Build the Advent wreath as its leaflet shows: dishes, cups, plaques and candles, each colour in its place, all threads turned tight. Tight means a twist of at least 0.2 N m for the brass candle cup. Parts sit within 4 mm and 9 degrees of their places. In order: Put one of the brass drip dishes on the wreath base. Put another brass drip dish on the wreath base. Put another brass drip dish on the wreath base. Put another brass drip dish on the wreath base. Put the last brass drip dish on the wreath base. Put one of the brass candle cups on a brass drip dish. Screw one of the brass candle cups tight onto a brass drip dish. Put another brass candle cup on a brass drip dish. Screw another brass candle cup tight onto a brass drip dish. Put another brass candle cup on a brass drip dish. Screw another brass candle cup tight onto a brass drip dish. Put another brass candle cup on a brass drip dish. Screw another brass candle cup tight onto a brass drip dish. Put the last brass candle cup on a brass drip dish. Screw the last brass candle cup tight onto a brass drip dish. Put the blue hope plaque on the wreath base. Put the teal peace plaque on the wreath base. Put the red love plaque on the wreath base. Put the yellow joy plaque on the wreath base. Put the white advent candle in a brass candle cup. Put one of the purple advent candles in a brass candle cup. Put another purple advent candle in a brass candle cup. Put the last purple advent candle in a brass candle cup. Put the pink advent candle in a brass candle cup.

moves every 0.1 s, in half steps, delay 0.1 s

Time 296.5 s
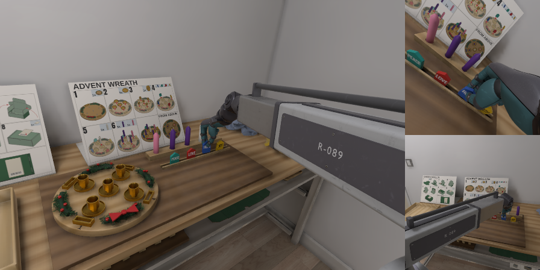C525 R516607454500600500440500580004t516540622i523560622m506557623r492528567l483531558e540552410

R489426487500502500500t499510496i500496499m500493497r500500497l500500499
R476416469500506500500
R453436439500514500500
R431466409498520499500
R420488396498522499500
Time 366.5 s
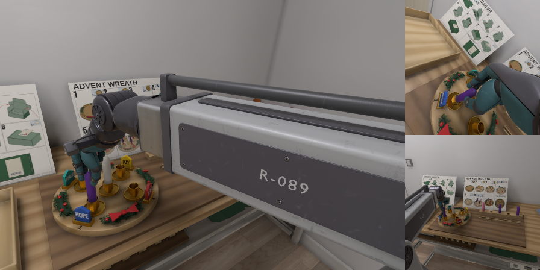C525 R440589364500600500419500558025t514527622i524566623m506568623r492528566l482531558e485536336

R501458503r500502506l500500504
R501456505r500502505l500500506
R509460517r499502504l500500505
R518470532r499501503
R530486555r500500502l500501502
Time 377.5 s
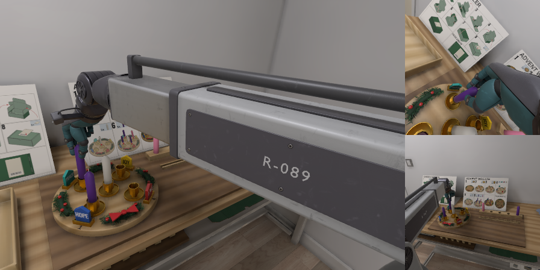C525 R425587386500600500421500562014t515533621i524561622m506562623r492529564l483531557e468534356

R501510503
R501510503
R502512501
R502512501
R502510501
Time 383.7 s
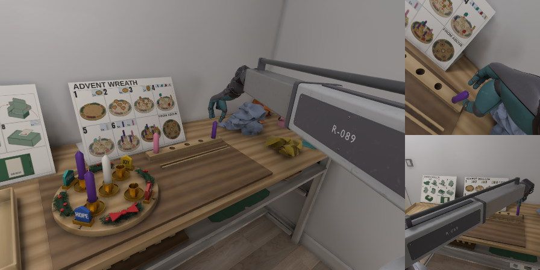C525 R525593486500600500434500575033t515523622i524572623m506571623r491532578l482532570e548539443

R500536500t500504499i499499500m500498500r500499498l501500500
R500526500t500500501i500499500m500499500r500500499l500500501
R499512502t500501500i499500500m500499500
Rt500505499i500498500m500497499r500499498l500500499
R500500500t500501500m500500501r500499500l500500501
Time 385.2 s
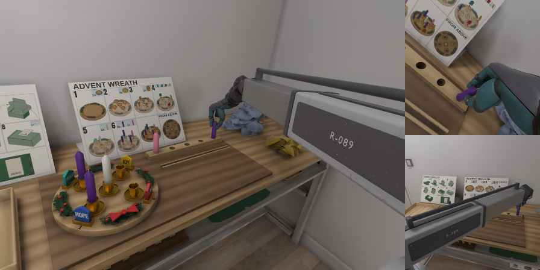C525 R525601486500600500434500575015t515533622i524563623m506563623r491531578l482532570e548547443

Rt501509497i499495499m500494498r500499496
Rr500499496l502500496
Rt500509497r500499496l502500496
R500490500r500499496l501500496
R500480500r500499496l501499496
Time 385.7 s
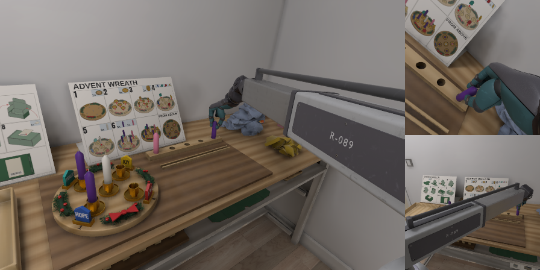C525 R525601486500600500434500575014t515533622i523562623m506563623r492530572l484531563e548547443

R500470500t501510497r500499496l500499496
R498466499m500494498r500499496l500500497
R491464488500498500500r500499496
R481466470t501511496r500500496l500501499
R467474443500496500500l500501499
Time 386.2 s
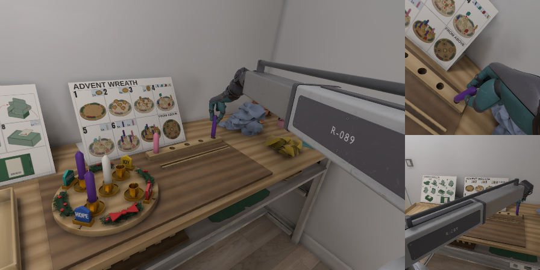C525 R523593484500600500434500575014t515533622i523562623m507562623r492528567l483531558e548540442

R454484421500494500500m499493497r500500497
R443488405500494500500i499495499r500500497
R438488394500494500500t501512496i499494499
R437488392500494500500r500501498
R436488389498492499500
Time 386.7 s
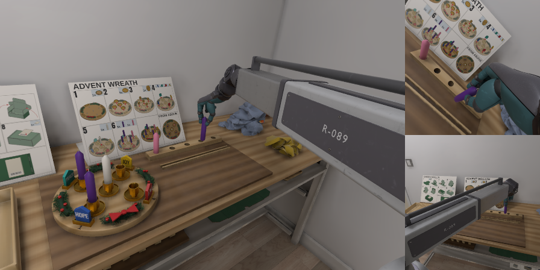C525 R509588460500600501430500571014t515533622i523562623m506562623r492528564l483531556e538536421

R435490391497492501500
R435490391499492502500
R435488391499494502500
R437488392497494501500
R437488392498492499500
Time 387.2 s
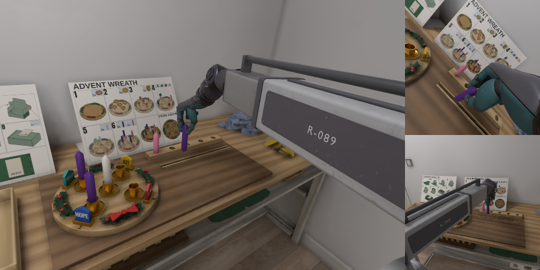C525 R492585430500600501426500567013t515533622i523562623m506562623r492529564l483531556e525533393

R438488395500492500500
R437488392499492502500
R437488392497492501500
R438488394497494501500
R438490397497494501500
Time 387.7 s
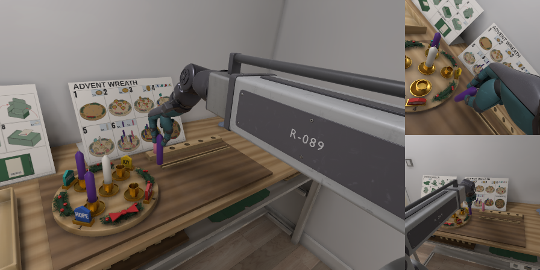C525 R475581400501600501421500562013t515533622i523562623m506562623r492529564l483531556e513530367

R446494407497494501500
R455502424499494502500
R471518452t500513496
R486528477
R496520495
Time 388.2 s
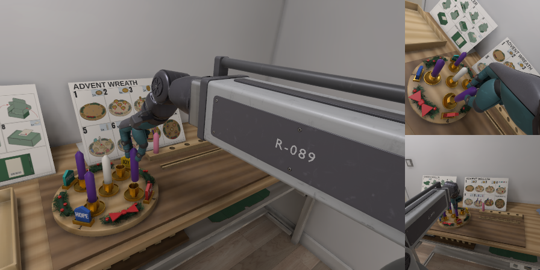C525 R463583380500600501419500558013t515533622i523562623m506562623r492529564l483531556e504530348

R499508502
hold
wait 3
R502500504
hold
R502500504
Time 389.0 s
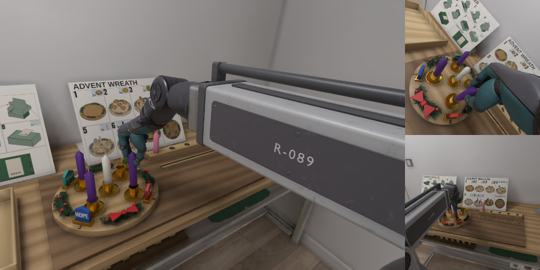C525 R462584379500600500419500558013t515533622i523561623m506562623r492529564l483531556e504532348

hold
hold
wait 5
R499504502
R497508501
R500510500
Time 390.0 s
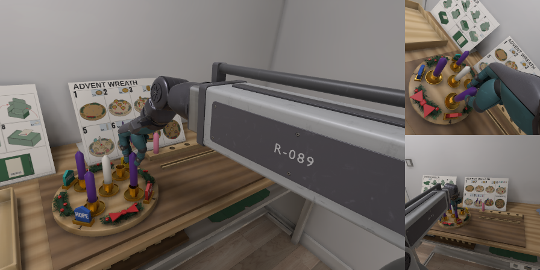C525 R462585379500600500419500558013t515533622i523561623m506562623r492529564l483531556e504532348

R502510501
R501510503
R501512503
R499512502
R499512502
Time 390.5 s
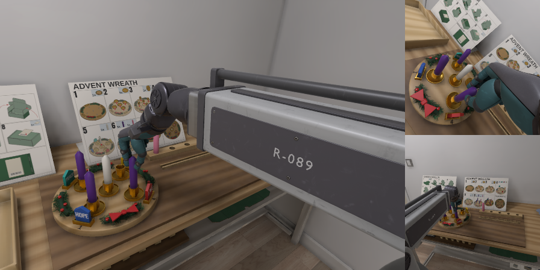C525 R462588379500600500419500558013t515533622i523561623m506562623r492529564l483531556e504535348

R501510503
R501510503
R501510503
R502510501
R502506501
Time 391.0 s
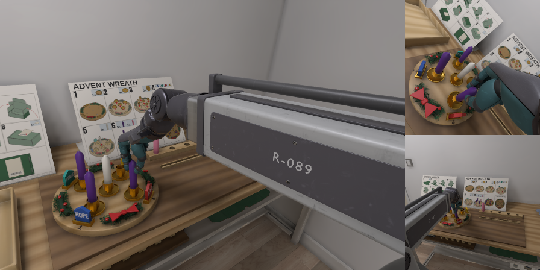C525 R462591379500600500419500558013t515533622i523561623m506562623r492529564l483531556e503537348

R501500503
hold
hold
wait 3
Rt501511496i500496499m500495498
Rt500505499i500498500m500498500
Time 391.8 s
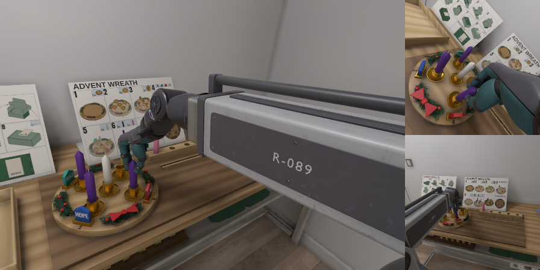C525 R462591379500600500419500558013t515533622i523561623m506562623r492529564l483531556e503537348

Rt500499500i500501500m500501500r500499500
Rr500500499
Rr500500499
R502500501t500499500i500501500m500501500r500501500
R502490501t500497500i500503500m500503500r500500501l500500501
R501480503t500493500i500507500m500507500r500500503l500500503
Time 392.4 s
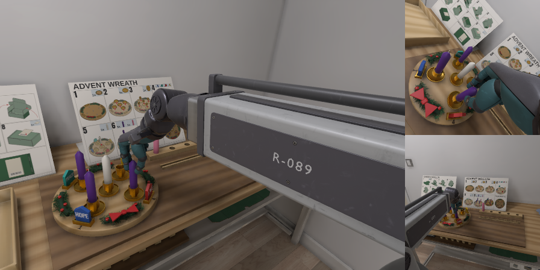C525 R462591379500600500419500558017t515531622i524563623m506564623r492529564l483531556e503537348

R499470502t500492500i500510500m500509500r500499505l500500505
R500464500t500492500m500508500r499502509l500500506
R502458501m500504500l500501509
R501456505r499502507l499501507
R502462520r500501503
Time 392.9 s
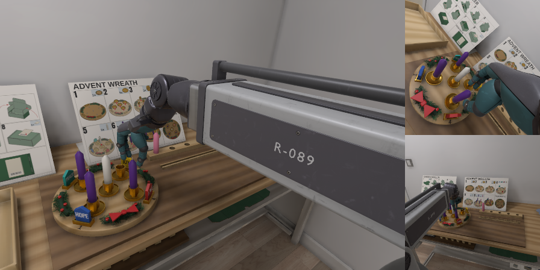C525 R462583379500600500419500558037t514522622i524573623m506574623r492530573l483531564e504530347

R503474537498504499500r500501503l500501502
R505488566500508500500l500500503
R505502589500510500500
R507512609500510500500l500500502
R508514619500512500500
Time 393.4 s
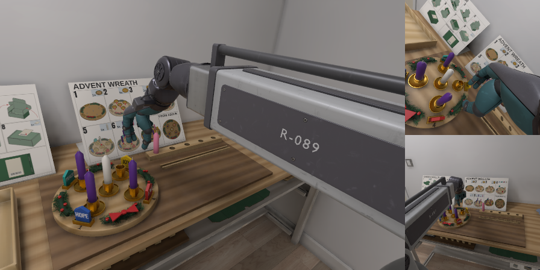C525 R463577392500600500422500562038t514521622i524574623m506574623r491532578l482532570e503526359

R509514625500514500500
R510512627502514501500
R509512625503514499500
R507514619503514499500
R506522602502512501500
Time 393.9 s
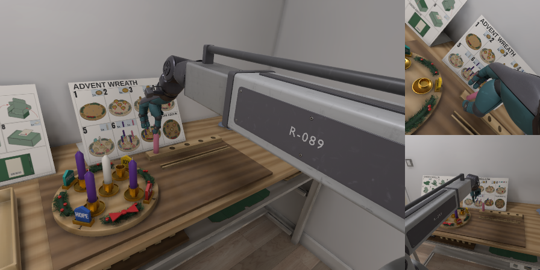C525 R466581425500600499430501571038t515521622i524574623m506574623r491532578l482532570e500529387

R506528583502510501500
R503534549
R503534523
R500522507
hold
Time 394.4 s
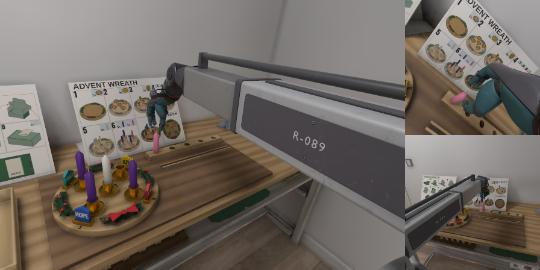C525 R467588443500600500435500576038t515521622i524574623m506574623r491532578l482532570e499535403

R500500500
hold
hold
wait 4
R502516501t500505500i500496500m500496500
R501534503t501504499i500498500m500498500
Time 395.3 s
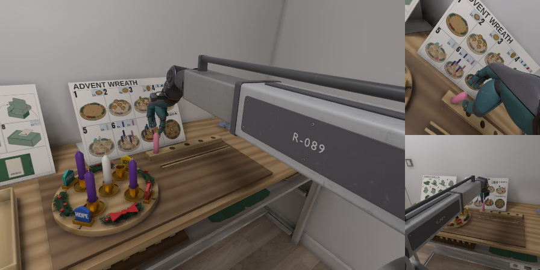C525 R467590443500600500435500576038t515521622i524574623m506574623r491532578l482532570e499536403

R501544503t501509498i500496500m500496499r500499497l501500499
R500546500t500503500i500497500m500498500r500500499l500500501
R500536500t500502500m500498500l500500501
R499524502t500505499i500496499m500496499r500499498l501500499
R502512501t500501500i500499500m500499500r500499500l501500501
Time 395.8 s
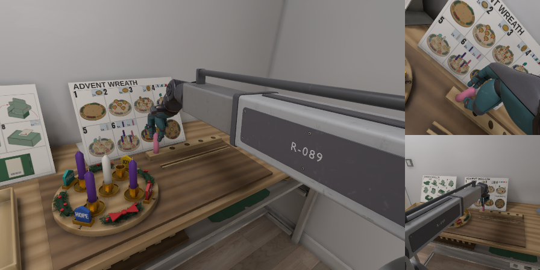C525 R467600443500600500435500576026t515527622i524568623m506569623r491532578l482532570e499545403

R502504501t500498500i500501500
Rr500500501
hold
Rt500501500i500498500m500499500l500501500
Rt500505500i500495500m500495500
Rt500508500i500492499m500492500
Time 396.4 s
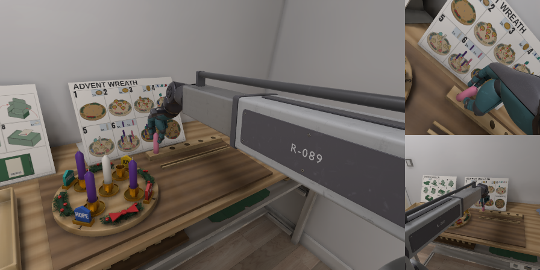C525 R467601443500600500435500576026t515527622i524568623m506568623r492531579l482532571e499547403

Rt500509501i500495500m500495500
R499500502500502500500t500503501i500496500m500495500
Rt500501499i500501500m500498499
R500500500t501505497i499498499m500496498r500500497l501499499
Rt501511495i499496499m500495497r500499496l501499496
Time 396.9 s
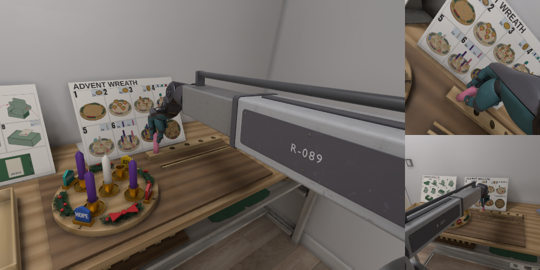C525 R467601444500600500435500576016t515532623i524563623m506562623r492531578l482532570e499546403

Rt501508497i499497499m500496498r500499496l502499496
Rm500496499r500499496l502499496
Rt500507498i500496499m500495499r500499496l502500496
R502498501r500499496l501499496
R502490501m500495498r500499496l501499496
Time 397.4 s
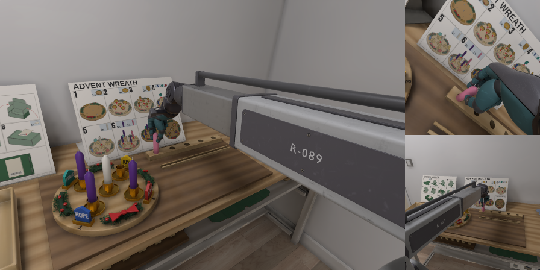C525 R467601443500600500435500576014t516533621i524563623m506562623r492530573l483531565e499546403

R502480501r500499496l500499496
R500472500r500499496
R500466500t500508497r500499496
R500458500r500499496l500501499
R500448500
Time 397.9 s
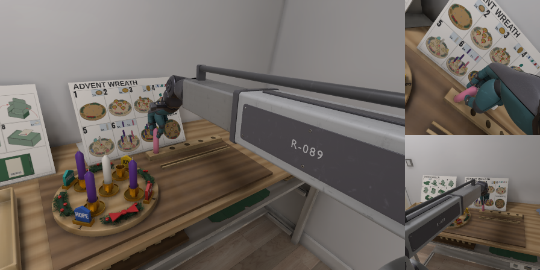C525 R467595443500600500435500576014t516533622i524562622m506562623r492528568l483530559e499542403

R497434493
R491424480498498499500i499497500r500501498l501501499
R476436451
R461454421500498500500
R454476402500496500500t500509497i499496499m500495498r499501497
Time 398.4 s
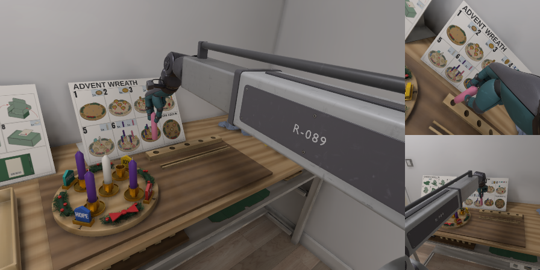C525 R464579438500600500435500576014t516533621i524562623m506562623r492528565l483531557e497527398

R451494396t500510497m500494498
R451502396499496502500t500511497i499495499
R452506398499496502500
R459520417
R470534437498498499500t500511496l500499501
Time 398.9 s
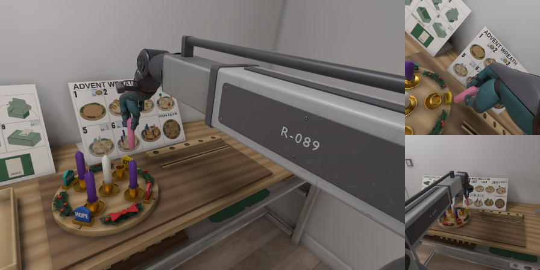C525 R451576410500600501432500574014t515533622i524562623m506562623r492529564l483532556e488525373

R483538466
R494534487
R499520497
hold
R501500503
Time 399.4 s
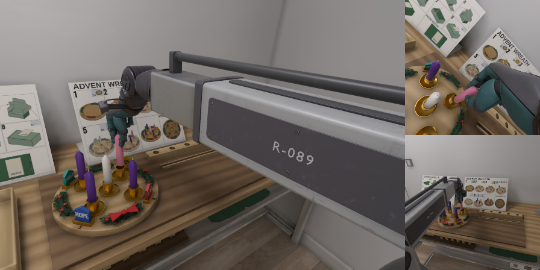C525 R446584401501600500432500573014t515533622i524562623m506562623r492529564l482531556e485532365

hold
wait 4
R501502503
R499504506
R499506506
R500510504
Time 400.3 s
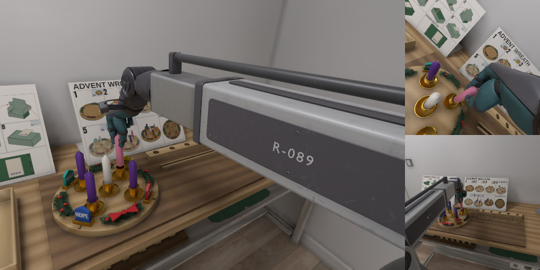C525 R446585401501600500432500573014t515533622i524562623m506562623r492529564l482531556e484532365

R501512503
R502512501
R502512501
R499512502
R499510502
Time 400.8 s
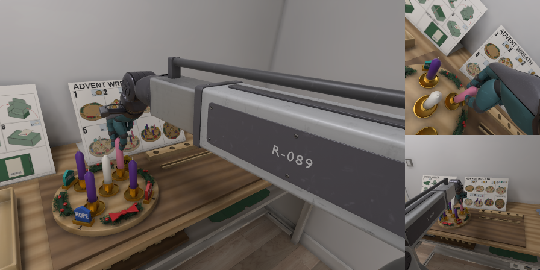C525 R446588402501600500432500573014t515533622i524562623m506562623r492529564l482531556e484535366

R501510503
R502510501
R502512501
R502512501
R501510503
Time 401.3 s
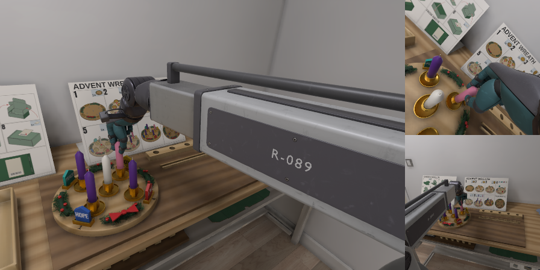C525 R446591402501600500432500573014t515533622i524562623m506562623r492529564l482531556e484537366

hold
R502500501
hold
hold
Rt502511496i500497499m499493497r500500499
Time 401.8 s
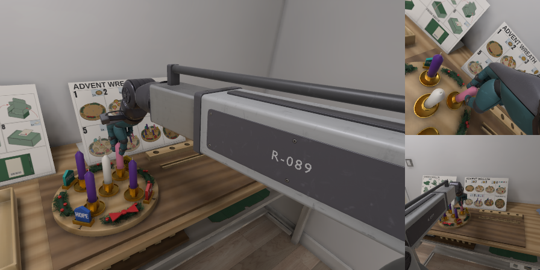C525 R446591402500600500432500573014t515533622i524562623m506562623r492529564l482531556e484538366

hold
hold
R501500503t501508497i499498499m500495498
Rt500503500i500499500m500499500r500500499
Rt499500500i500501500m500501500r499500500l500500499
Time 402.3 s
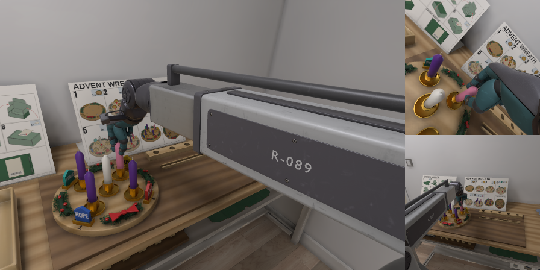C525 R446591402501600500432500573014t516533621i524562623m505561623r492529564l483531557e484538366

Rt500499500r499500500l500500499
Ri500501500m500501499r500500499l500500501
Rt500499500i500501500m500501500r501500500l500500501
R501490503t500497500i500503500m500503500
R501480503t500493500i500507500m500507500r500500503l500500502
R502470501t500491500i500510500m501510500l501500508
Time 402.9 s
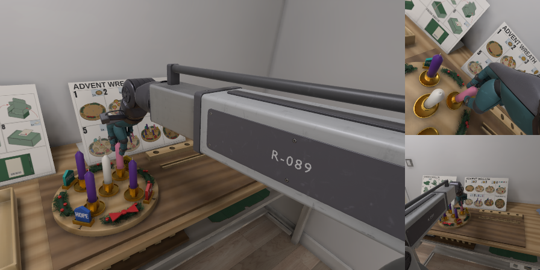C525 R446591402501600500432500573018t515530622i524564623m505564623r492529564l482531557e484537366

R500464500t500489500i500511500m501511500r499501509l501500510
R500458500t500489500i500511500m501511500l500501505
R502454504t500488500i500511500m500511500r499502505l500502507
R511454509500502500500t500488500i500511500m500511500r500501503l500502504
R522456518500508500500t500493500r500501503
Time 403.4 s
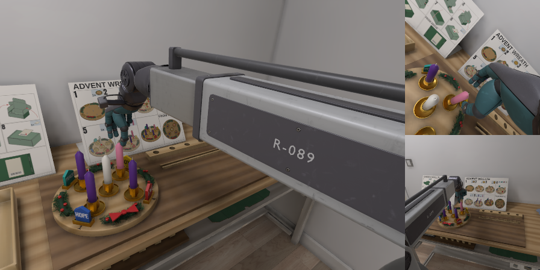C525 R446580402501600500432500573050t515515622i524580623m506580623r491530574l482531565e484529366

R542456535499516502500r500501502l500501502
R562454552499522502500t500499500r500500502
R577450563500528500500l500500502
R581450567501530498500r500500501
R577458563500528500500
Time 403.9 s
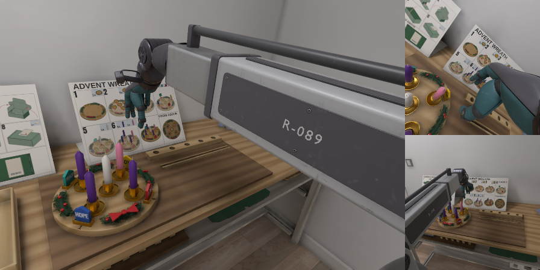C525 R459568412500600500445500583064t515508622i524587623m506587623r492531578l482532569e493518371

R564474553500524500500
R541502536501516498500
R519524519
R506522506
R501508503500502500500
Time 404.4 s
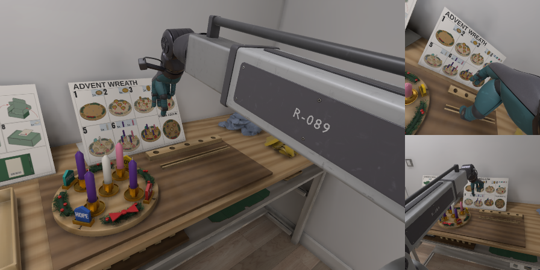C525 R473564423500600500460500592065t515508622i524587623m506587623r491531578l482532570e501515379

hold
hold
R502500501
hold
hold
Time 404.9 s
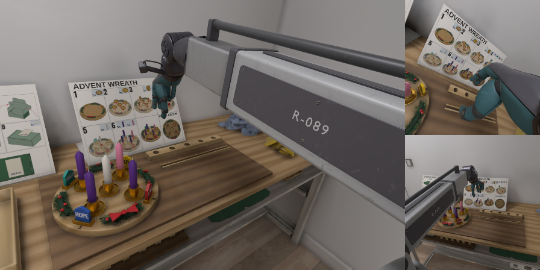C525 R473565423500600500461500592065t515508622i524587623m506587623r491531578l482532570e501516379

hold
hold
hold
hold
hold
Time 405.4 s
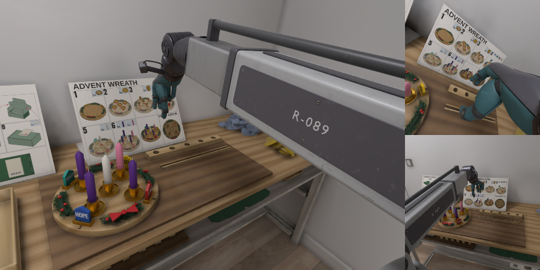C525 R473565423500600500461500592065t515508622i524587623m506587623r491531578l482532570e501516379

done
